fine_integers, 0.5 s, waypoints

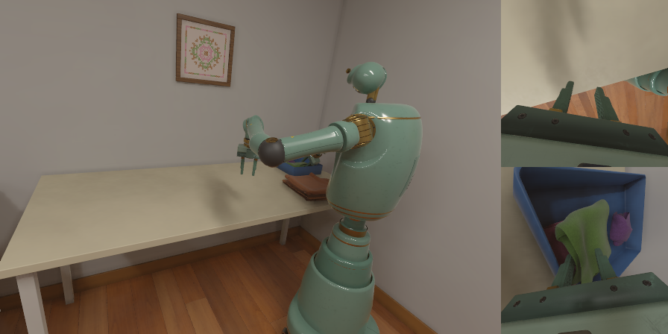R 431 -460 75, 57 -34 -75, 65 -38 66, 39. L 455 269 185, 1 0 -100, -87 -50 -1, 40. Base. Camera -84 1198 564, 47 -83 -31, -85 -52 11
43148,-45983,7518,21446,12305,4637,3888,45509,26903,18502,-27114,15720,-141,4032,0,0,0

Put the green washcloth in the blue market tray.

43030,-45850,8888,21502,12334,4623,3976,45505,26889,18503,-27116,15723,-141,4032,2,2,1
